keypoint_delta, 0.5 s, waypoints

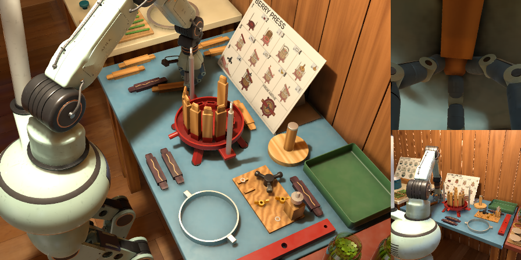R -27 1118 1273, 1 100 0, 26 0 97, 18, tips 0 -21 146, 15 11 145, -10 6 143. Base. Camera 1136, -1 73 68, 100 1 0

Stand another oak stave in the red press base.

R500430500504500514496500486t500503499i498494499m500500501 B500500500
